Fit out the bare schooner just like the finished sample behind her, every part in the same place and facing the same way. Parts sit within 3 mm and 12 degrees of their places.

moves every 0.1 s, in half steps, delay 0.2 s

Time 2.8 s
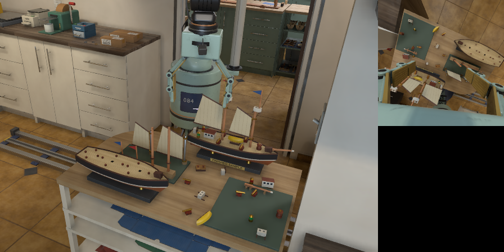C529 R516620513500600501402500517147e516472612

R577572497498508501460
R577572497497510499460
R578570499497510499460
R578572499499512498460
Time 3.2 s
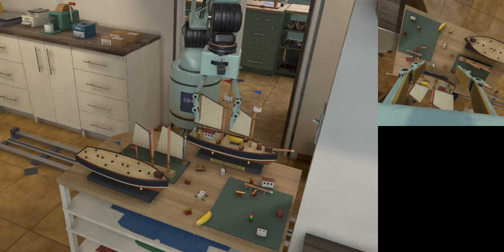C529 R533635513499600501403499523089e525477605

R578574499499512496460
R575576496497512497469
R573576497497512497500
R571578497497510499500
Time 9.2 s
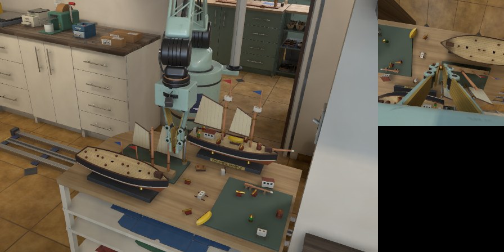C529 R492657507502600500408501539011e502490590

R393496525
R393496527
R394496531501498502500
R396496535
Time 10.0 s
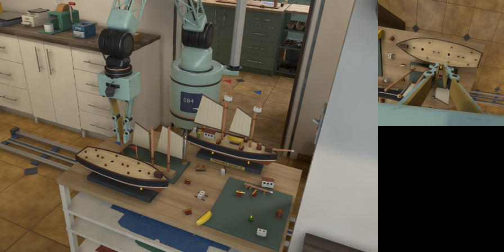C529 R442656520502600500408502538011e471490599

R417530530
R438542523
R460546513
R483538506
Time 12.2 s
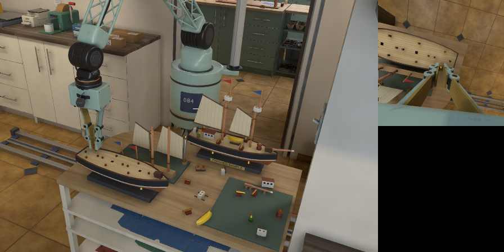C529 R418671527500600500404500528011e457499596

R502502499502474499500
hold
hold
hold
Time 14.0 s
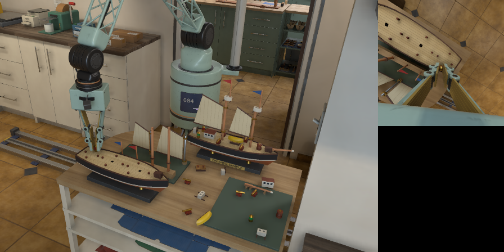C529 R418672527500600500400500503023e457500596

hold
hold
R500474500500498500507
R504448499
R528436489500500500500
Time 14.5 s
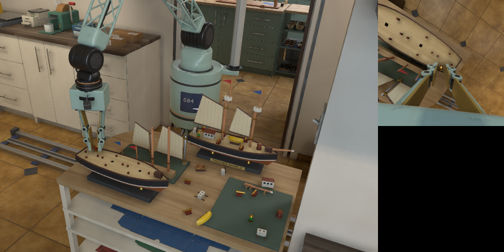C529 R418671527500600500400500502023e457498596

R554446473
R578462463502502499500
R593476456
R598492452
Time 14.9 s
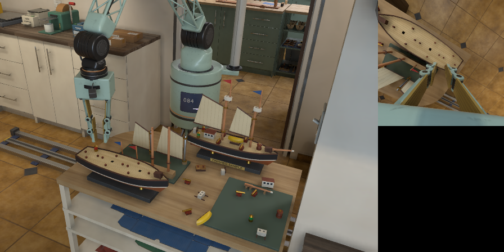C529 R429658523500600500400500503030e466492599

R600498452499502498500
R600500452
R600504452499502498500
R600506452499502498500
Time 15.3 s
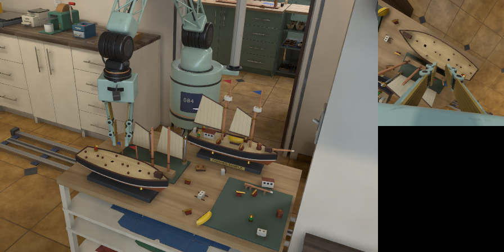C529 R448657514499600500400499504030e476491595

R601508454499504496500
R601508454499504496500
R598510452
R598512452499504498500
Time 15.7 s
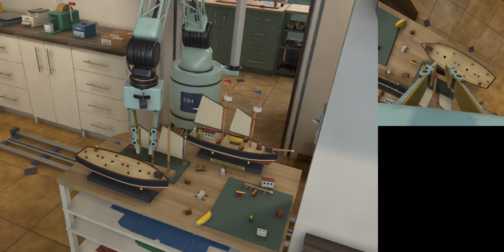C529 R473659502499600501400499507030e492495587

R600512452
R600512452497504497500
R599514454497504497500
R599516454
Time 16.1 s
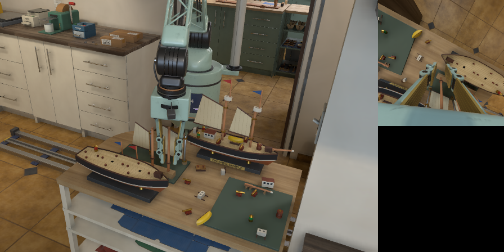C529 R493661493499600501400499509030e502498582

R600516452497502497500
R598516452497504497500
R598518452
R599522454497502499500
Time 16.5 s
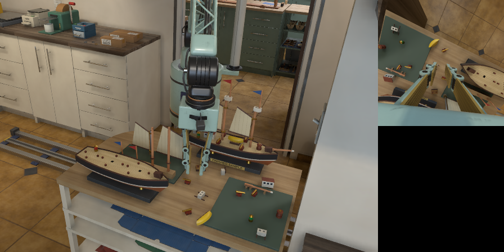C529 R515664483499600501401499512030e514505575

R599524454497502499500
R597528455
R594530454497502497500
R589534458
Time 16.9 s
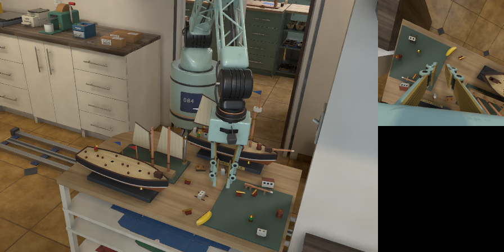C529 R540669472499600502401498514030e531517567

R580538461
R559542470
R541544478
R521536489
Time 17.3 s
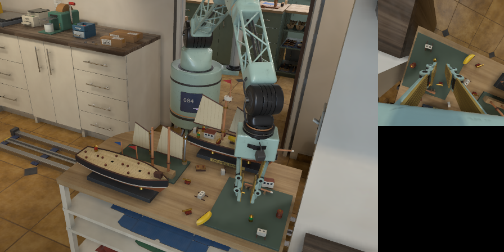C529 R556676465499600502401499515030e539527562

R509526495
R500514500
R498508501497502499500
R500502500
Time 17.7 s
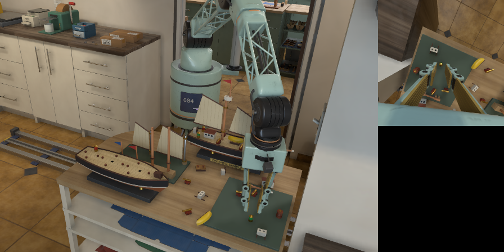C529 R560684463500600501401499515030e543534559

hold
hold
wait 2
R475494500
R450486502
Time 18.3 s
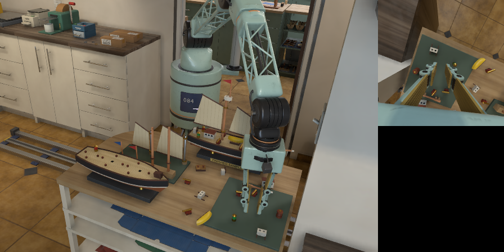C529 R561684463500600500401500516030e543534559

R435484503
R440490503
R460504501
R479514501
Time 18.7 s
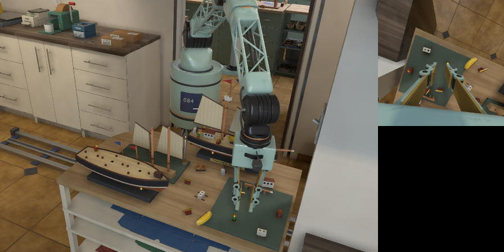C529 R550682463500600500401500516030e535530560

R494516500
R500510500
R502502499500498500500
R500502500
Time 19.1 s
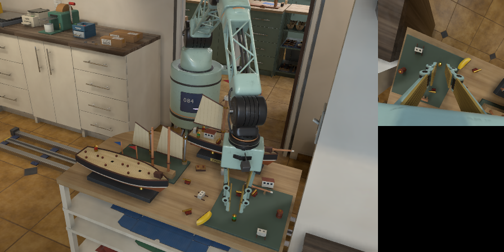C529 R546684463500600500401500516030e534531559

hold
hold
hold
R502522499
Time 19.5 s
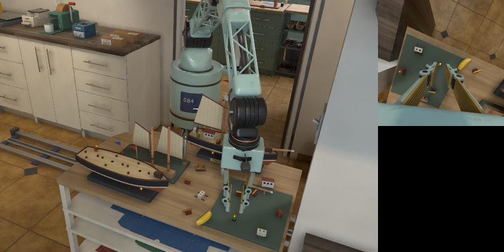C529 R546684463500600500401500515030e534532559

R504544499
R504548499501502502500
R502530499
R502516499
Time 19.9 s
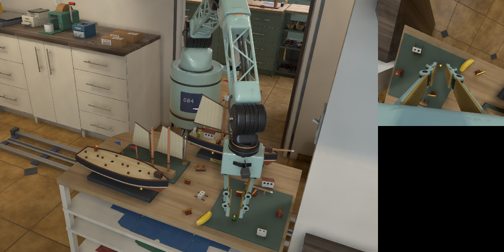C529 R546692463500600501401500515030e534536556

R500512500
hold
R500500500
hold
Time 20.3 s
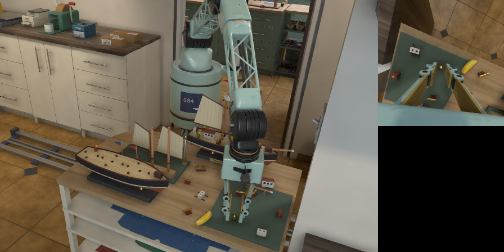C529 R546694463500600501401499516030e535538556

hold
hold
R500500500500500500470
hold
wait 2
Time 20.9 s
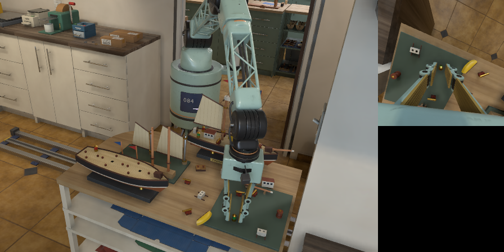C529 R546694463500600500401500516023e535538556

hold
hold
hold
hold
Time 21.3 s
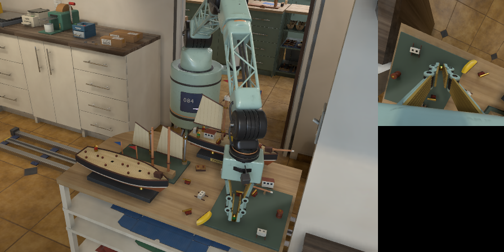C529 R547694463500600500401500516012e535538556

R500486500
R498468501
R489446504
R476434510
R452430520
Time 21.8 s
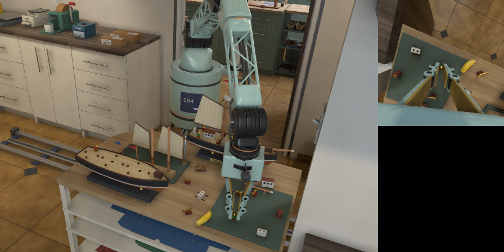C529 R546689463500600500401500516012e534533558

R431434527
R416448532
R409456537
R405466538
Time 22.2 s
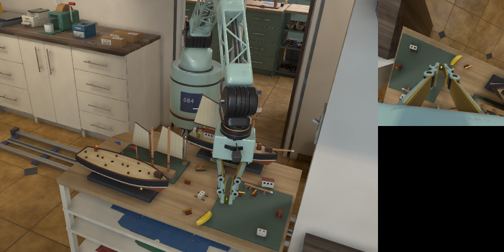C529 R534675468500600499401500515012e525520565

R403470539
R403476539503498501500
R401478539
R399482540
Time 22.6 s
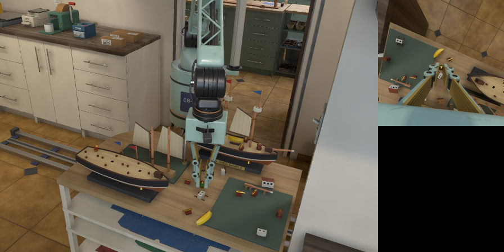C529 R513667476501600499401501515012e513510571

R401484537
R401486539
R401486539
R401486539503498501500
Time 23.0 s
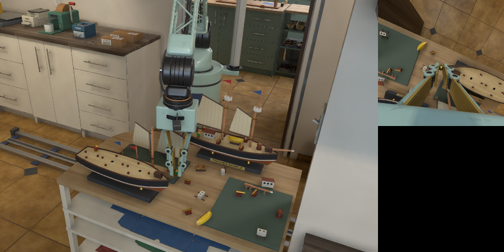C529 R491663484501600499401501514012e500504577

R399490540
R399492540
R399492540
R401492539
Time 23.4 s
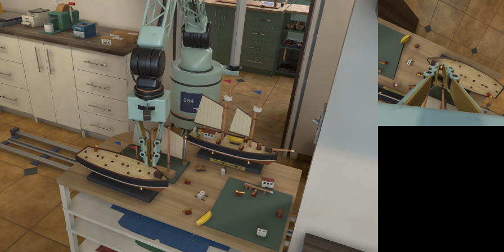C529 R469661493501600500401501513012e487501583

R401494539
R402496541
R400500542
R399504540501498504500
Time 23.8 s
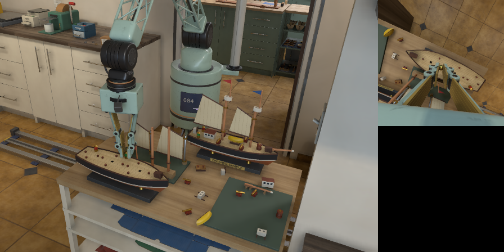C529 R450659500501600500401501513012e477499586

R401508539
R409514537
R418520532
R439526525
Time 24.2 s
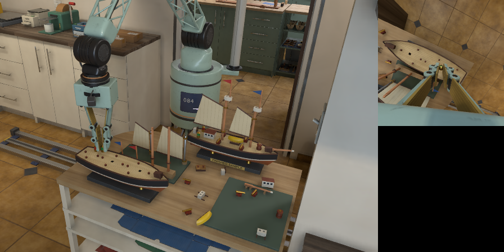C529 R428660509501600500401501512012e465500591

R458532518
R478530510
R492524503
R500514500
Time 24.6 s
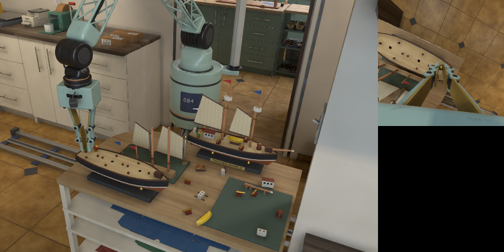C529 R412666515501600500401501513012e455504592

R500508500
hold
hold
hold
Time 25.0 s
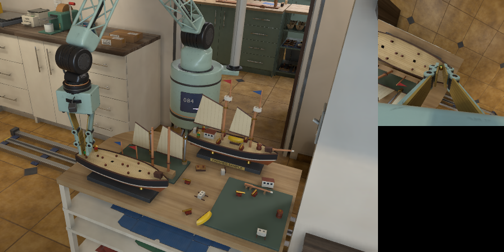C529 R412669515500600501401500513012e455505591

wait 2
R502506499
R502510499
R502512499
R500510500
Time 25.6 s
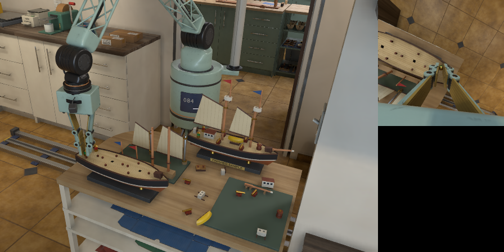C529 R412670515500600501401500513012e454506591

R500508500
hold
hold
R500508500500480500500
R500508500499460498500
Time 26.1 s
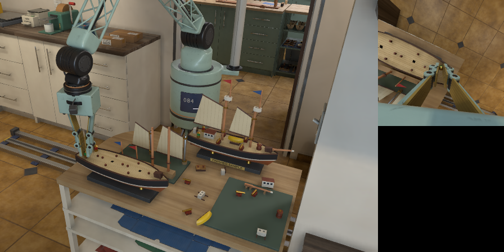C529 R412671515500600500401500513012e454506590

R500508500499452498500
R500508500500456500500
R502506499501472502500
hold
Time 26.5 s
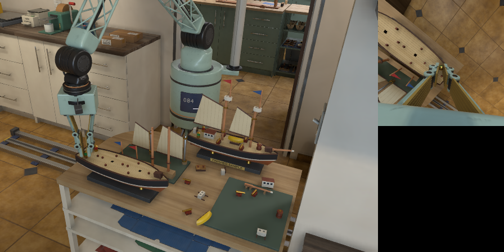C529 R412671515500600500402500480012e454506591

hold
R500506500499480498500
R500506500499460498500
R500506500500452500500
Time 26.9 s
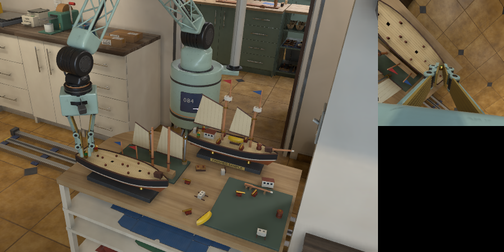C529 R412671515500600500403500474012e455506590

R500502500500456500500
R500500500500474500500
hold
R502500499
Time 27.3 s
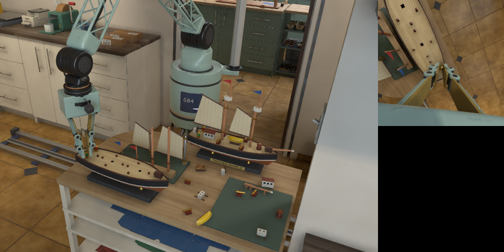C529 R412672515500600500418500443012e454507590

hold
hold
R500502500
R500506500
R502508499
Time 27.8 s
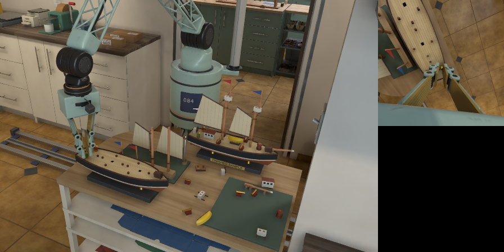C529 R412672515500600500418500443012e454507590

R502510499
hold
hold
hold
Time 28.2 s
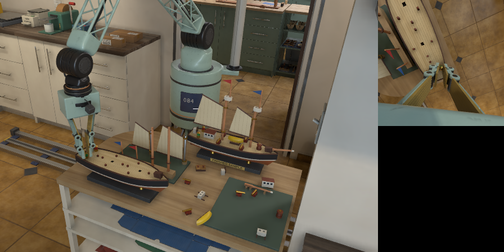C529 R412672515500600500418500443012e454507590

R500500500
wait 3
R500500500500500500511
hold
hold
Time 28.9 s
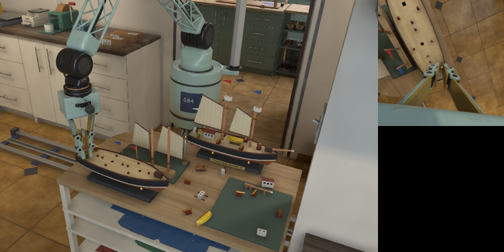C529 R412672515500600500418500443012e454507590

hold
hold
hold
R502474499500500500509
R506446498
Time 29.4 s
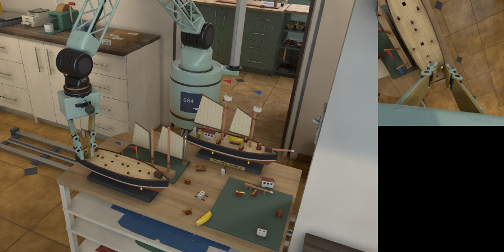C529 R412672515500600500418500443023e454507590

R522430497
R544436492502502499500
R571456487502506499500
R592476484503506501500
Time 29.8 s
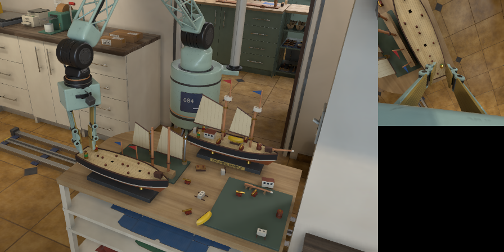C529 R414663514500600500418500443033e457501593

R604496482504506501500
R606506482504508499500
R603514480504510499500
R604518482504510499500
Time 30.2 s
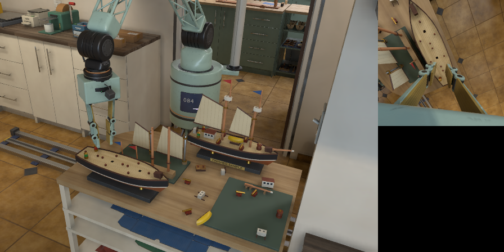C529 R433656512498600501415499447033e470495593

R605520486502512499500
R602518491502512499500
R604518497504514499500
R606520501506516498500
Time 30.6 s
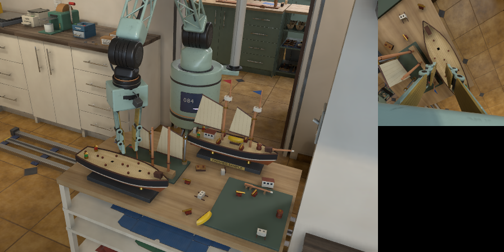C529 R459660508497600503410499456033e486495588

R605520505504516499500
R602520510504514499500
R602518514504514499500
R601518519506514498500
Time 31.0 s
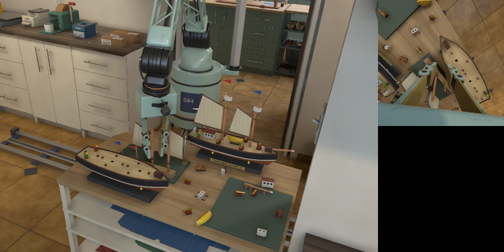C529 R482665509496600507406499466033e499496584

R601518525506514498500
R600520528503514497500
R599520530503512497500
R598520535503510497500
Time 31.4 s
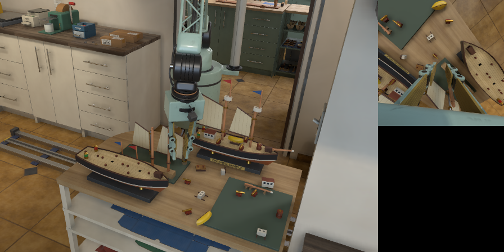C529 R502669513496599510403499476033e510496583

R598522535503508497500
R596524533503506497500
R586528530503506497500
R577530529503506497500
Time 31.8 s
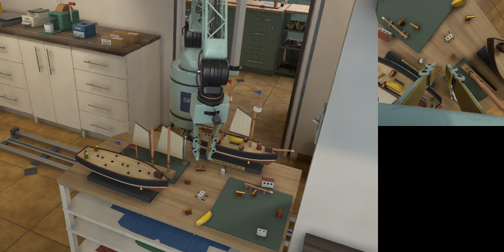C529 R524673521497599512401499484033e523496583

R560532522
R543534515
R522530508501502496500
R508522504
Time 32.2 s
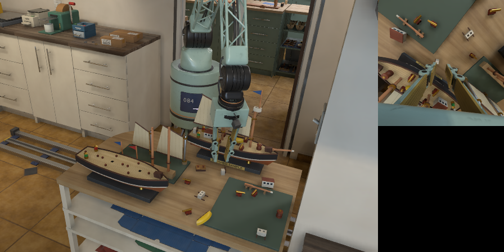C529 R542681528497599514401499487033e535500581

R500514500
R500508500
R500504500
hold
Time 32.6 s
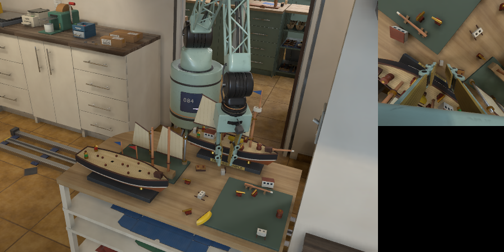C529 R544685528498599514401500488033e535502579

hold
hold
hold
R500522500
R499544498
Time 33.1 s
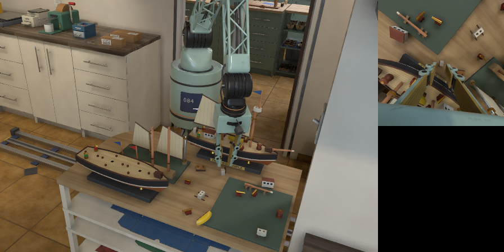C529 R544686528499599514401500488033e535502579

R501546497501498502500
R500530500
R500518500
R500512500
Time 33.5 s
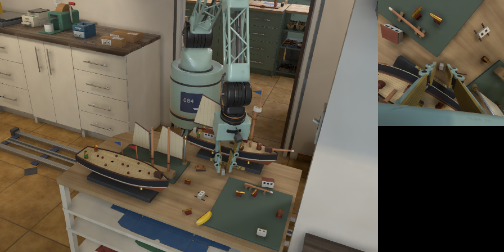C529 R544694528498599514401500487033e536508574

hold
R500500500
hold
R500500500
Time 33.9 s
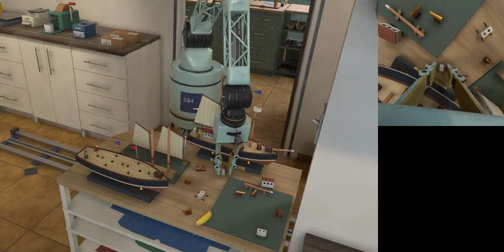C529 R544695528498599514401500487033e536509574

hold
hold
R500500500500500500467
hold
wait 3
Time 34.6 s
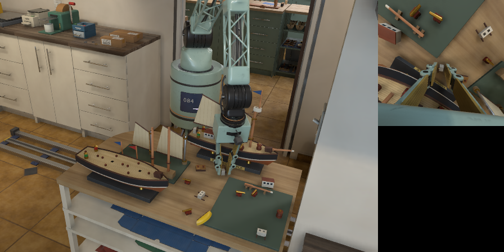C529 R544696528498599514401500487017e536509574

hold
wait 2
R500484500
R497466499
R487448494
